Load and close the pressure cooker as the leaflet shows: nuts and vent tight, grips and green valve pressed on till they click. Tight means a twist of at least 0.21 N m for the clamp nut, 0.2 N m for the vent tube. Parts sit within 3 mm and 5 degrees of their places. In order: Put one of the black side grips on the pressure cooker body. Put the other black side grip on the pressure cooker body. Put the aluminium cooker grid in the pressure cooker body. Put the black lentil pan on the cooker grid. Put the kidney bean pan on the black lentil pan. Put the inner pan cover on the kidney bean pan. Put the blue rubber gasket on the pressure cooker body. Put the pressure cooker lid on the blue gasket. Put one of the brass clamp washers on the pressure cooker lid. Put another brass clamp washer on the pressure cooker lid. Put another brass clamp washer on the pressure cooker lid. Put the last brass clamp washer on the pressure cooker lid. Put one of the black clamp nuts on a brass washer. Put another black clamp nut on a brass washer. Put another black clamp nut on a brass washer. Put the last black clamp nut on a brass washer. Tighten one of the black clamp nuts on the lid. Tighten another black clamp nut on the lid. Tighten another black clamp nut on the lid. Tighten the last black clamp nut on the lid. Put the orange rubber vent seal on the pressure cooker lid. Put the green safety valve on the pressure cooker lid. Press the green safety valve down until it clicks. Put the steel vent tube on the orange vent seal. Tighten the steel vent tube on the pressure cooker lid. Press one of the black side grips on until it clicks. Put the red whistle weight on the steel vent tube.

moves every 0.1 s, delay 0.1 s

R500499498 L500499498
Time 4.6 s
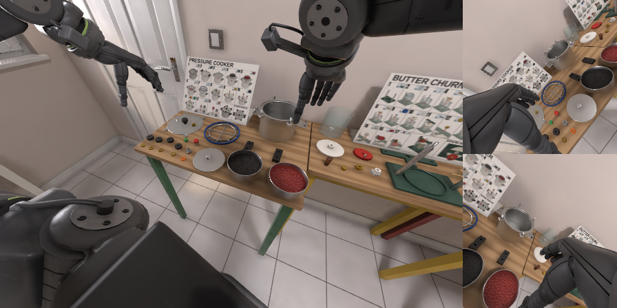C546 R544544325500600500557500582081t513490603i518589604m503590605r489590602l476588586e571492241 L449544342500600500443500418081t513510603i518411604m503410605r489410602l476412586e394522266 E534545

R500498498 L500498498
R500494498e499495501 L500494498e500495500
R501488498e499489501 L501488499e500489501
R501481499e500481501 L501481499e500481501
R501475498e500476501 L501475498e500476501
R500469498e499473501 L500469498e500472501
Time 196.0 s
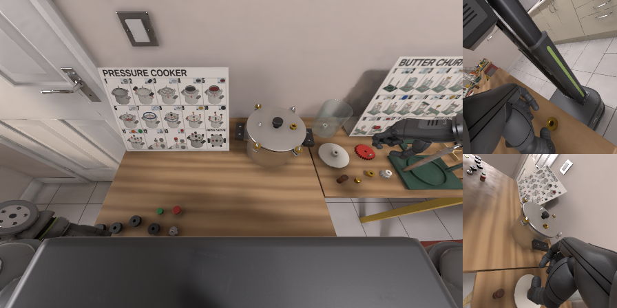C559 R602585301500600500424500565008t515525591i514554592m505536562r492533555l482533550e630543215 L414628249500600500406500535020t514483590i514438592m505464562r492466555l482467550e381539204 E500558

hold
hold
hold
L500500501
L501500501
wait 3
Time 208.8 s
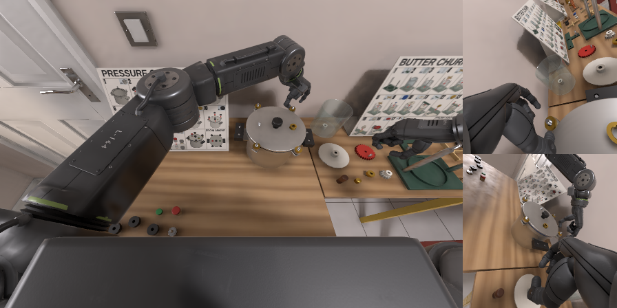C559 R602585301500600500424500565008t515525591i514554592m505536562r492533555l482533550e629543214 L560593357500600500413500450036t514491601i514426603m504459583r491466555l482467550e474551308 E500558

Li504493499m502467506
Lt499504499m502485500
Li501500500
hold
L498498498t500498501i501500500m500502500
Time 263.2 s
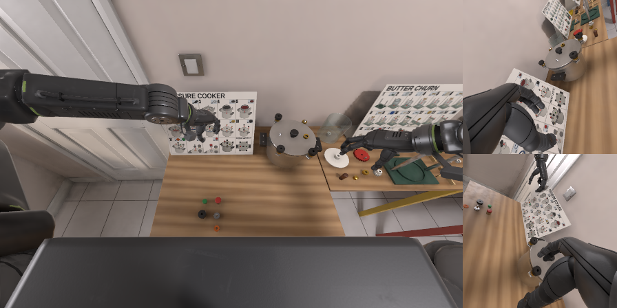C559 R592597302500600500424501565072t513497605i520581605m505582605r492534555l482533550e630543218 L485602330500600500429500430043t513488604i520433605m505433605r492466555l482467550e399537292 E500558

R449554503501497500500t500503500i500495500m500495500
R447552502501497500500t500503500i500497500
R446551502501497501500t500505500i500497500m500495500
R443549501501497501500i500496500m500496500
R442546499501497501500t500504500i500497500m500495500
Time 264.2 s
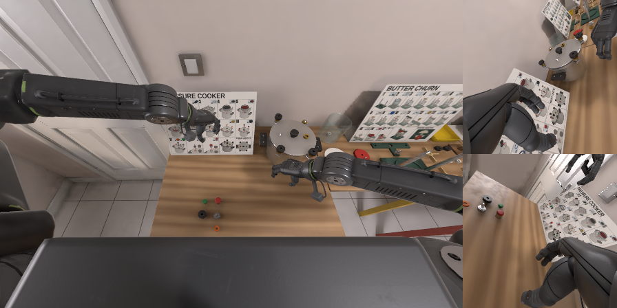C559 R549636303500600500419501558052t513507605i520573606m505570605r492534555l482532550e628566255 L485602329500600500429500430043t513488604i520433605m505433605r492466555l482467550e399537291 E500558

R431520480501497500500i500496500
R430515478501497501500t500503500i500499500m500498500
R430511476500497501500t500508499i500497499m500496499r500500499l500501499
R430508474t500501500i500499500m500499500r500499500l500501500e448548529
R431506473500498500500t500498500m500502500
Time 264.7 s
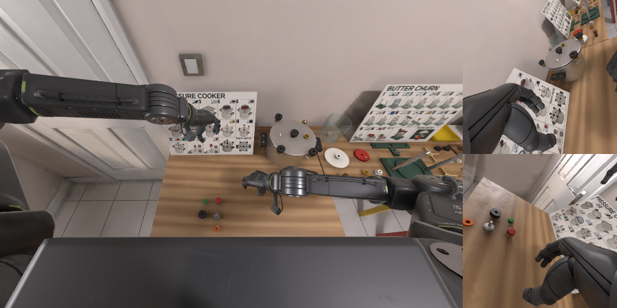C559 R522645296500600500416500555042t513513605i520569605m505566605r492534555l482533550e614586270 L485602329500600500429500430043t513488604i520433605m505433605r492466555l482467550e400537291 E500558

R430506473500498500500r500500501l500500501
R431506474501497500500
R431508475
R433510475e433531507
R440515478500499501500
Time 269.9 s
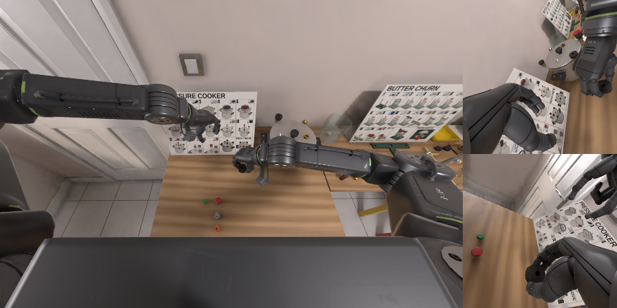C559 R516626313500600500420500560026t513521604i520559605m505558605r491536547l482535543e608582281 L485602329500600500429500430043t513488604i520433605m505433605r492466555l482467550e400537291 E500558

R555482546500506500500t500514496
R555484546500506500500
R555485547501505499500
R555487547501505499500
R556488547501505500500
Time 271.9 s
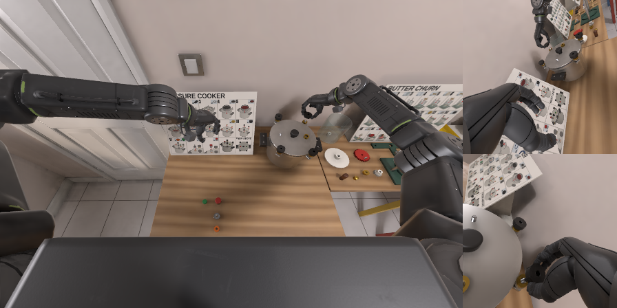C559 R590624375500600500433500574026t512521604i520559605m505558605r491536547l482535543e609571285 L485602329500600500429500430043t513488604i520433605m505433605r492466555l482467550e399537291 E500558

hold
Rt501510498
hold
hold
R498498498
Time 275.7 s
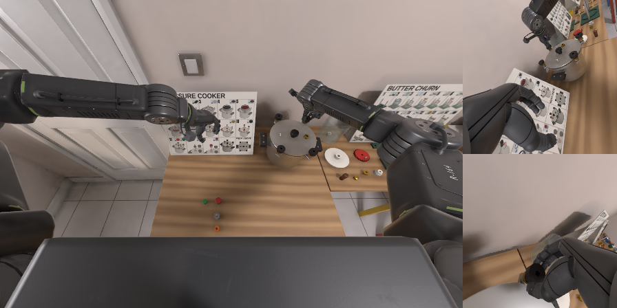C559 R590629374499600500587500550026t512521604i520559605m505558604r491536547l482535543e602569293 L485602329500600500429500430043t513488604i520433605m505433605r492466555l482467550e400537291 E500558

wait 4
Rt501505499i499497499m500498499
Rt500501500i500499500m500499500
Rt500499500i500501500m500501500
Rt500499500i500502500m500502500
Rt500498500i500502500m500503500
Rt500497500i500503500m500503500
Rt500494500i500506500m500506500r500500501l500500501
Rr500498505l500500503
Rr500499504l500499503
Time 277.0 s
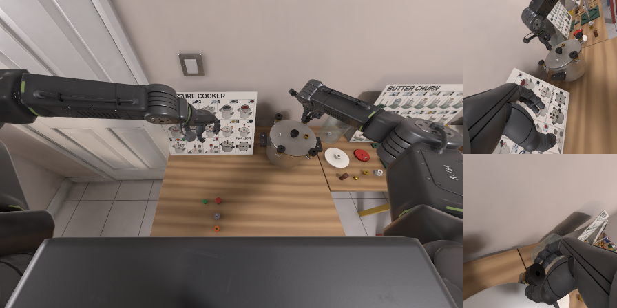C559 R590629374499600500587500550038t512514604i520565605m505565605r491536547l481535543e601569293 L485602329500600500429500430043t513488604i520433605m505433605r492466555l482467550e399537291 E500558

Rt501498500m500501501r500498505l501498505
R500495498r500500503e499493503
R500485498l500500502e502482503
R500476495r500500502l500500501e505473503
R499471489500499500500l500500501e510466499
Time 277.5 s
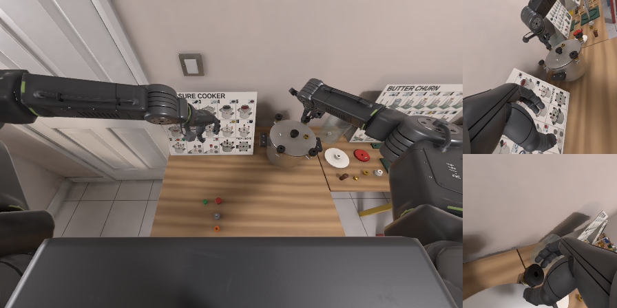C559 R590627373499600500587500550043t513512604i520567605m505567606r491535553l482533549e602567293 L485602329500600500429500430043t513488604i520433605m505433605r492466555l482467550e399537291 E500558

R498472478500496500500e518464491
R497476466500489500500e526468482
R496481458499483500500r500499501
R496487454499478500500
R496492456499475500500
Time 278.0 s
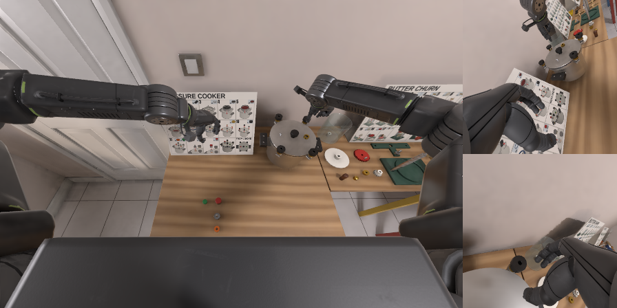C559 R589617363500600501580499560043t513512604i520567605m505567606r491534555l482533550e610554288 L485602329500600500429500430043t513488604i520433605m505433605r492466555l482467550e400537291 E500558

R496496459499474500500
R496498462499474500500
R495499464499475500500
R495500465499475500500
R496500466499474501500
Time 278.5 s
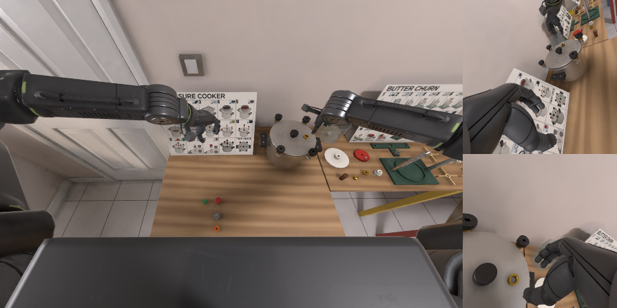C559 R587616348500600500555500583043t513512604i520567605m505567606r491533556l482533550e622553273 L485603329500600500429500430043t513488604i520433605m505433605r492466555l482467550e399537291 E500558

R496501468500474501500
R497501469500474501500
R496501469500475500500
R497502469500475500500
R496502469500474500500
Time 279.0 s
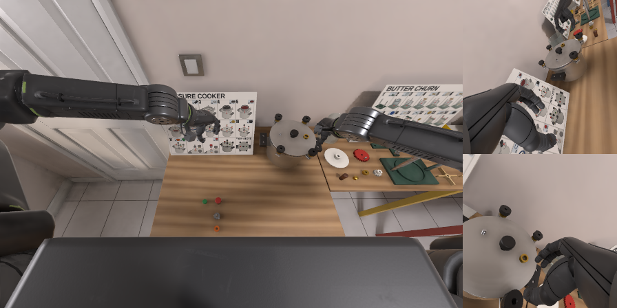C559 R586617336500600500523500597043t513512604i520567605m505567606r491533556l482533550e629553259 L485602329500600500429500430043t513488604i520433605m505433605r492466555l482467550e399537291 E500558

R497503469500474500500
R496503470500474500500
R497503470500475500500
R496504470500475501500
R497505469500475501500
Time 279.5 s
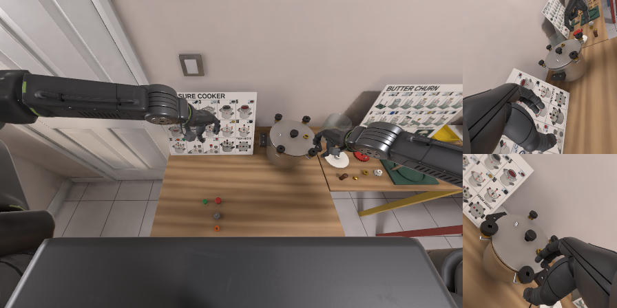C559 R585618324500600500487500599043t513512604i520567605m505567606r491533556l482533550e632553245 L485602329500600500429500430043t513488604i520433605m505433605r492466555l482467550e399537291 E500558

R497506469500475501500
R497506468500475500500
R496507467500475500500e499501474
R496509466500474500500e499502475
R496511464500474500500
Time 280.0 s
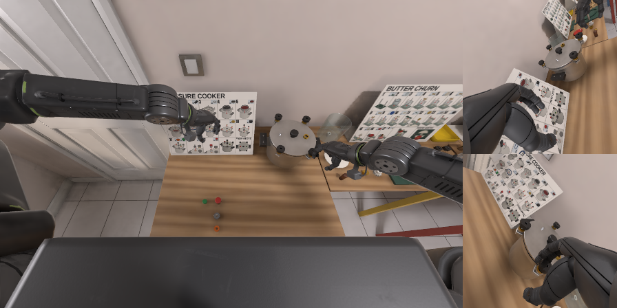C559 R583621312500600500454500589043t513512604i520567605m505567606r491533556l482533550e633552233 L485602330500600500429500430043t513488604i520433605m505433605r492466555l482467550e399537291 E500558

R496512462500474500500
R496513460499476500500
R496514460499479500500
R496512466500483500500
R497508478
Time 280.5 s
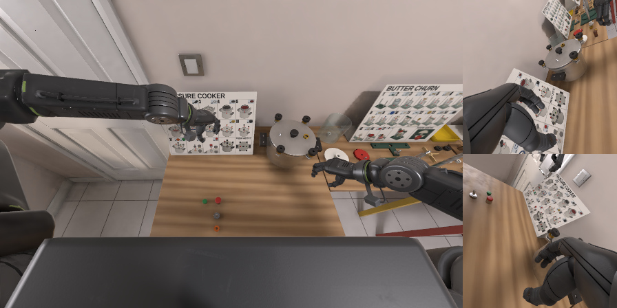C559 R582626297500600500428500569043t513512604i520567605m505567606r491533556l482533550e632552223 L485602330500600500429500430043t513488604i520433605m505433605r492466555l482467550e399537291 E500558

hold
hold
hold
hold
hold
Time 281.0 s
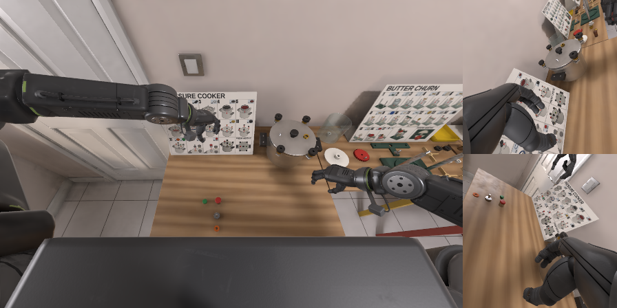C559 R582627294500600500424500565043t513512604i520567605m505567606r491533556l482533550e631551221 L485602330500600500429500430043t513488604i520433605m505433605r492466555l482467550e399537291 E500558

B504493500
B511481500
B520467500
R506502502 B526458500
R507503503499500501500 B529452499
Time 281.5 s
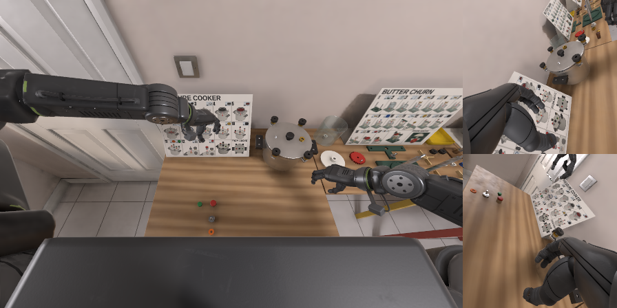C558 R583627294500600501424500565043t513512604i520567605m505567606r491533556l482533550e632552221 L486602330501600500429501430043t513488604i520433605m505433605r492466555l482467550e400537292 E500558

B529452499
B525458499
B519470500
B510484500
hold
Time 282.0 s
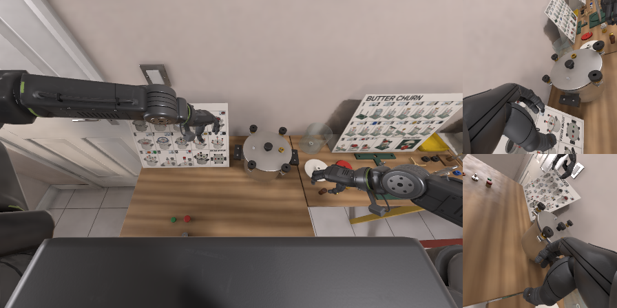C559 R580628293499600500424500564043t513512604i520567605m505567606r491533556l482533550e628551219 L484602329499600500429499430043t513488604i520433605m505433605r492466555l482467550e396537289 E500558

hold
hold
hold
hold
hold
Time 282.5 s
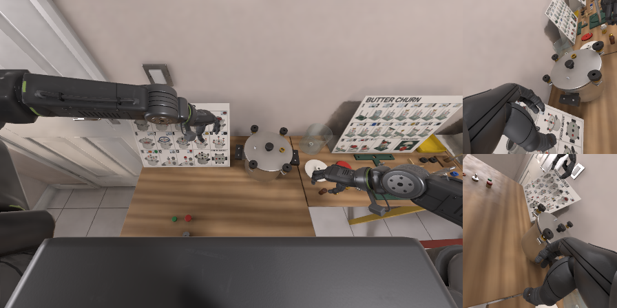C559 R582627294500600500424500565043t513512604i520567605m505567606r491533556l482533550e632551221 L486602330500600500429500430043t513488604i520433605m505433605r492466555l482467550e400537292 E500558

hold
hold
R494497509500497500500 L506503495500498500500
R491496522500494500500 L517508492500494500500
R486495540500488500500 L532516488500489500500
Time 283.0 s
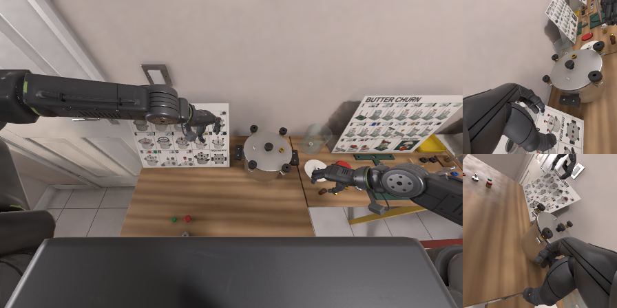C559 R581627295500600500423500563043t513512604i520567605m505567606r491533556l482533550e632552222 L487603329500600500429500429043t513488604i520433605m505433605r492466555l482467550e400537292 E500558

R482495552500483500500 L541520486500484500500
R479494557500479500500 L546522483500480500500
R478492557501476500500 L547521482501478499500e556521534
R478491554501475500500 L548521480501477499500e564520532
R479491552501475500500 L549521479501477499500e574513528
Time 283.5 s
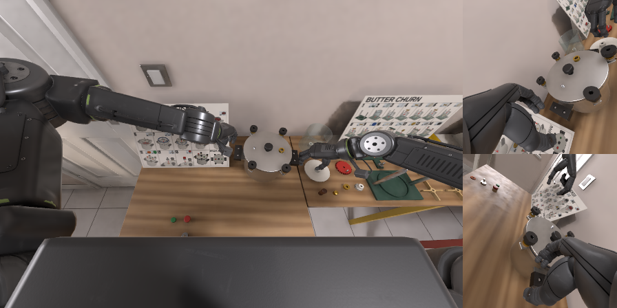C559 R574625315500600499409500542043t513512604i520567605m505567606r491533556l482533550e631554245 L502611323499600499448499415043t513488604i520433605m505433605r492466555l482467550e415544303 E500558

R479492552501475500500e476502567 L549522479501480499500e578502523
R479492554501475500500e470502567 L545522481501485499500e572501516
R478492558501475500500e462501569 L536519486e555503509
R476492560501476499500 L524517489
R475492558501480499500 L512511494500499500500
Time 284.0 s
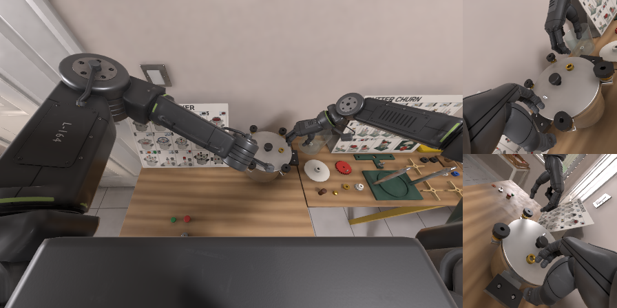C559 R567623337500600499400500508043t513512604i520567605m505567606r491533556l482533550e621555273 L520620316500600500468500405043t513488604i520433605m505433605r492466555l482467550e442547311 E500558

R477492553501486499500
R482497540501492500500 L500501498
R488501526
R494503513
R498502505
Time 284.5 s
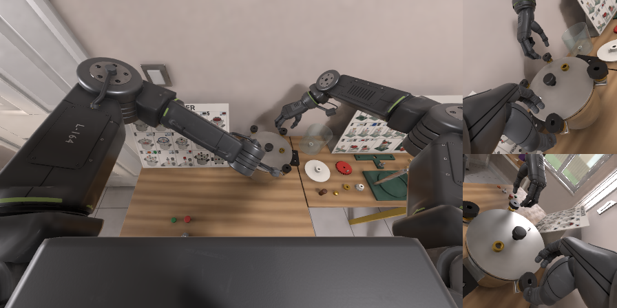C559 R560621355499600499400499491043t513512604i520567605m505567606r491533556l482533550e606558292 L523622315500600500469500405043t513488604i520433605m505433605r492466555l482467550e448549311 E500558

hold
hold
hold
R499499499500487499500
R499500499500477499500 L499500499
R499505499500477500500 L499505499
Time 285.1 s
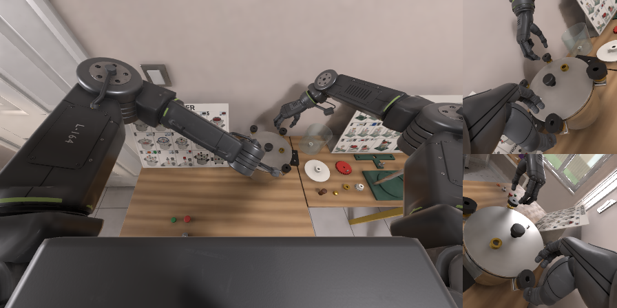C559 R560622356500600500401500490043t513512604i520567605m505567606r491533556l482533550e604559293 L523622315500600500469500405043t513488604i520433605m505433605r492466555l482467550e447549312 E500558

R499511499500485500500t500501500i500499500m500499500e481506512 L499511499
R500515498t500506500i500497500m500497499r500500499 L499515499t500494500i500503500m500503500
R500516498t500502500i500498500m500497500r500501500 L500516498t500498500i500502500m500502500
R500513498t500503500i500498500m500498500 L500514498t500498500
R499509498t500507499i500496499m500496499r500500499l501500499 L499510498t500493499i500504499m500504499r500500499l500500499
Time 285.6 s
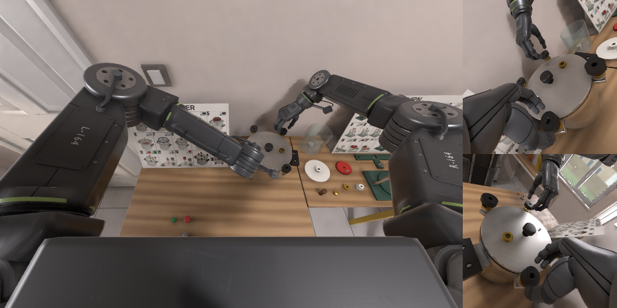C559 R560626356500600500405500469037t513515604i520565605m505564605r491534555l482533550e598561297 L523626315500600500469500405038t513485604i520435605m505435605r492466555l482467550e448552311 E500558

R498504498501502500500t500504500i500495500m500496500r500499500l501500501 L499506499500501500500t500496500i500505500m500505500r500500501l501500500
R498501499501507500500t500503500i500498500m500498500r500499500l501500500 L498502499500506500500t500496500i500505500r500500501
R499500499501526500500t500507499i499497500m500497500r500500498l500500499 L499500499500525500500t500501500m500504500
R500500499500547499500t501514497i499494499m500494498l500500498e535491475 L499500499500547500500t500496500i500501500m500501500r500500499e466491496
R500499498500564500500t501514497r500500497l500500498 L499500499500564499500t500491498i500503499m500502499r500500497l500500498
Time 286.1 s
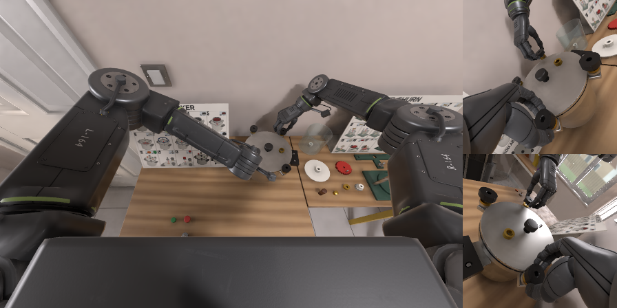C559 R560629356500600500403500477029t513519604i520561605m505560605r492533555l482533549e599562296 L523629315500600500462500407030t513482604i520440605m505440605r492466556l483467550e447553311 E500558

R499498497500570500500t502515496i499491498m500493498l501500498e538475471 L498499499500571499500t501486497i499505499m500504498e477466497
R498498497501565502500i499490498r500500498 L498498499500565498500t500487496i499506498m500505498l500500498
R498498497502556502500t503514496r500500498l500500498 L499497499500556498500t500488497i499508498r500500498l500500498
R498498497502548502500t504514496i499491498r500500498l500500498 L500497500500548498500m500506498r500500498
R498498497501544502500r500500498e498472502 L501496501501544498500r500500498l500500498e564441488
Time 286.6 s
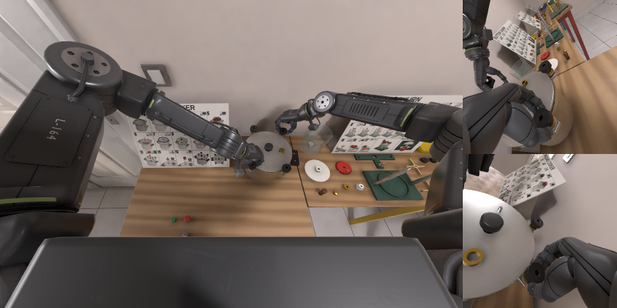C559 R561629357502600499419502559025t511521604i520559605m505558604r492533551l482533546e612553286 L523629315499600500405499468026t513478604i519439605m505440605r492466553l482467547e441540311 E500558

R498498497500542502500 L500496501501542498500t502488497i500507499r500500498e558459488
R497498497501542501500t504515496i499492498r500501498l500501498 L499496500500542500500i500505499m500504499r500500498l500499498e541482492
R498498498501543501500 L497498499499543502500t500485496m500502500r500500498e526499497
R497498498502552500500 L498498498500551502500t499485496m500501500r500499498l500499498e517514502
R498498499502562500500t506514497m500493498r500501499l500501499 L498498498500561501500t499482495i499507499m500504499e513529506
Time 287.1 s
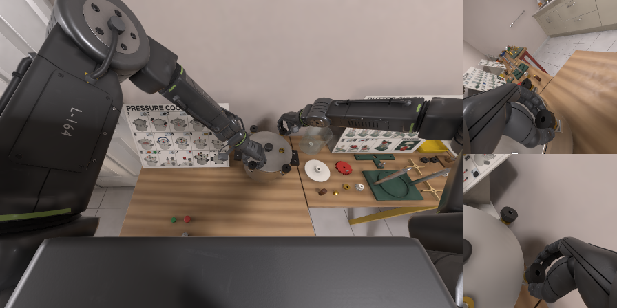C559 R560629356501600499465501594025t510522604i520560605m505558605r492534548l482534544e612548285 L524629315502600500404502527026t514480604i520441605m505442604r492466549l482466545e459526307 E500558

R497498499501570500500 L498498498501569501500m500505499r500499499e513543509
R498498499501572499500t505511498i499493499m500494499e464511532 L498499499501571501500t499486497i499506499m500504499e514549507
R497498498501553499500t501505499i500498500m500499500 L497499500501552502500t500495499i500502499m500501499e510542505
R498498498501528498500t499501499i500501500m500501500r500499501l500499500 L497499500501526502500t501500500i500500499m500500499
R498498499501491499500t499501500i500502500m500502500e502497499 L497499500501489501500t501501500i500499500m500499500e476516505
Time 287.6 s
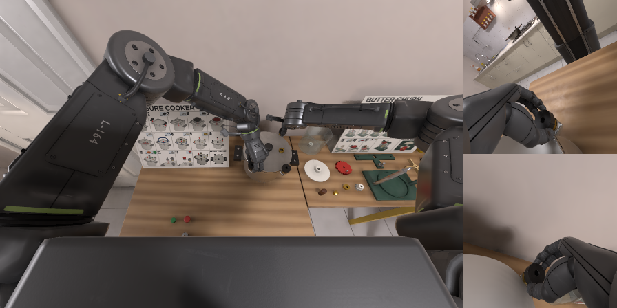C559 R560629356499600499548501588026t511520604i520559605m505557605r492535547l482535543e604553293 L523629315501600499459501591027t513480604i520441605m505442605r492465548l482466543e464540309 E500558

R499499499500460499500t501500500i500502500m500502500 L497500500501458501500t501502500i500499500e454510506
R499499499500438499500t501499500i500503500m500503500 L498500500500437500500t501502500i500499500m500499500
R499499498499430499500t500497500i500504500m500504500 L499499500500429499500t500504500i500497500m500498500
R500499498500434500500i500502500 L500498500500434498500i500497500m500499499
R501499499500444501500 L500498499500443498500
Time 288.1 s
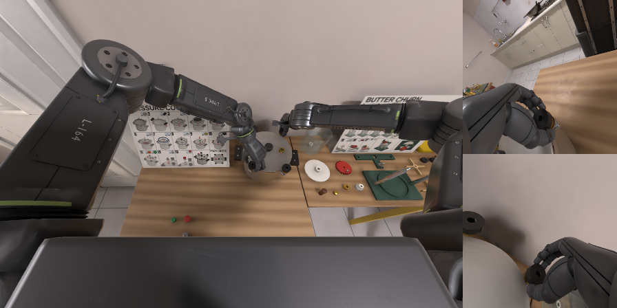C559 R560629356501600499505501600032t511518604i520563605m505562605r492534548l482534543e610551289 L523629315499600500423499564033t514483604i520438605m505437605r492465548l482466543e452541311 E500558

R502498500501452501500e500484499 L499498499500451498500t500501500
R501497501501457501500t501499500r500500502l501499502 L499498499500455499500t500501500i500501500r500501501l500500501
R500497502502458501500m500501500r500500503l501499504e503515498 L498498499500457499500m500499501r500502502l501502502
R499497502501458501500t502499500r500499503e504536495 L498499499500457499500t499501500i499500500r500501505l500501504
R499498500501457501500t501499500i500501500r500501504 L499499499501457500500i500499500e527481491
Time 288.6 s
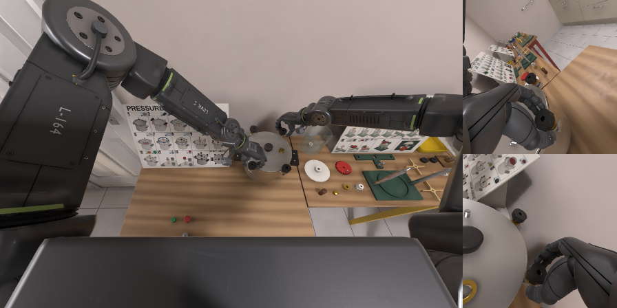C559 R560629356501600499440502580036t511516604i520564605m505564605r492534550l482533545e612546286 L523629315500600500400500498036t514485604i520436605m505437604r492466549l482466544e453528308 E500558

R500498499500448501500t501499500r500501503l500500501 L500499500501449500500l500500503e524489494
R500499498500439501500t501500500i500499500m500499500r500501503l500500504 L498500499501440500500t499499500i500501500m500501500r500499503l500500503e515505500
R497499499500430502500l500500501 L496501499500431500500t500495500e506523507
R496498499500427502500t500501500l500500502 L495501498500429501500t501490499i500504500m500504500r500499500l501500500e496545514
R496499499500444502500t500502500 L495501497499445502500t501485497i500506499m500506498r500500497l501500498e491548514
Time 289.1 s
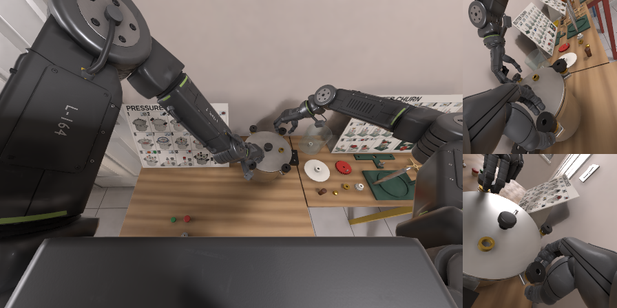C559 R560629357502600500402502519036t513515604i520564605m505564605r492534555l482533549e608561290 L524628316502600501428502431037t512485605i520437605m505437605r492466555l482467549e461525307 E500558

R497498499500469501500t500507499i499497499m500497499 L496501496499470502500t502486497e489537510
R499499498500506500500t500501500i500499500m500499500 L499501497499507502500m500503499l500500498e469530508
R501499498500538499500t500499500i500498500m500498500 L501500498500539501500t503489498i499504500m500502500r500500498l500500498e452525505
R501499498500561499500t500505500i500498500 L501500499500561500500i499505499r500500498
R500499498500571499500t501512498i499495499m500495499r499500498l500500498 L500499499501571499500t503487497i499509498m500505499r500500498l500500498
